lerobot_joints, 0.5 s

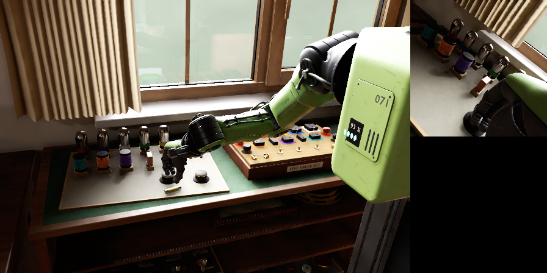R joints -18 49 134 -112 95, 327 -420 65, 5 -15 -99, 21 -96 16, 23, tips 15 28 124, 24 66 125, 7 66 125, -10 40 66. Torso joints 658. Base. Camera 513 382 569, -29 -86 -43, -95 31 3
{"j1.pos": -17.6, "j2.pos": 48.9, "j3.pos": 133.9, "j4.pos": -111.9, "j5.pos": 95.3, "grip.pos": 24, "thumb_x.pos": 14.7, "thumb_y.pos": 27.8, "thumb_z.pos": 124.2, "index_x.pos": 23.8, "index_y.pos": 66.1, "index_z.pos": 125.0, "middle_x.pos": 6.6, "middle_y.pos": 65.5, "middle_z.pos": 125.3, "ring_x.pos": -9.7, "ring_y.pos": 39.9, "ring_z.pos": 65.7, "t1.pos": 658.2, "forward.pos": 0.0, "left.pos": 0.0, "turn_left.pos": 0.0}

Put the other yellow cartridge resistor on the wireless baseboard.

{"j1.pos": -17.1, "j2.pos": 47.4, "j3.pos": 131.8, "j4.pos": -111.1, "j5.pos": 94.3, "grip.pos": 24, "thumb_x.pos": 14.9, "thumb_y.pos": 27.2, "thumb_z.pos": 124.1, "index_x.pos": 23.7, "index_y.pos": 66.2, "index_z.pos": 124.9, "middle_x.pos": 6.5, "middle_y.pos": 65.6, "middle_z.pos": 125.2, "ring_x.pos": -9.7, "ring_y.pos": 39.9, "ring_z.pos": 65.8, "t1.pos": 658.2, "forward.pos": 0.2, "left.pos": 0.0, "turn_left.pos": 0.0}
